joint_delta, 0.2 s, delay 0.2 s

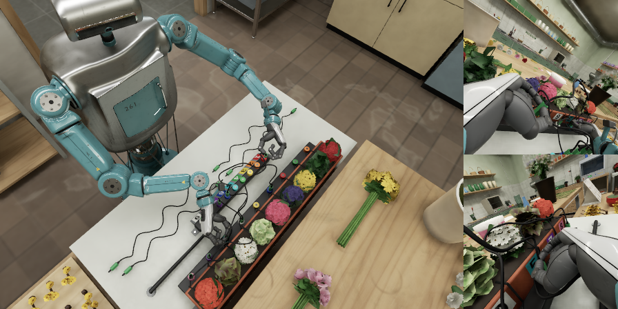R joints 50 6 -60 67 -26 -78 156, 672 -109 921, 84 20 -50, 23 -97 0, 0, tips 18 39 105, 19 52 108, 7 45 63. L joints 36 42 -30 87 106 -33 22, 589 174 1024, 9 -96 -26, -100 -8 -1, 1, tips 19 -34 106, 19 -57 107, 6 -45 63. Torso joints 337. Base. Camera 809 -325 1945, -30 40 -87, 74 67 5

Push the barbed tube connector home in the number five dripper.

R500501501506501497497501t503524483i506476480m500500500 L498500501501501501499499t500485492i504515489m500500500 B500500500
